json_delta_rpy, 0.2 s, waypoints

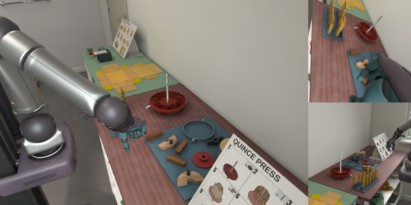R 344 -189 215, 0 0 -100, 61 80 0, 20, tips 15 21 124, 16 70 125, 6 43 74, -10 40 67, -21 39 60. Base. Camera 222 -763 736, 30 79 -53, 92 -38 -5

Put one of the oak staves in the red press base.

{"arm": {"position": {"x": 1.1, "y": 68.9, "z": -0.9}, "rotation": {"roll": 0.0, "pitch": 0.0, "yaw": 21.8}, "grip": 0.15, "thumb": {"thumb_x": 0.1, "thumb_y": 4.9, "thumb_z": 0.0}, "index": {"index_x": 0.0, "index_y": -2.4, "index_z": 0.0}, "middle": {"middle_x": 0.0, "middle_y": 0.1, "middle_z": 0.0}, "ring": {"ring_x": -0.1, "ring_y": -0.2, "ring_z": 0.1}, "little": {"little_x": 0.3, "little_y": 0.0, "little_z": 0.0}}, "base": {"forward": 0.0, "left": 0.1, "turn_left": 0.0}}
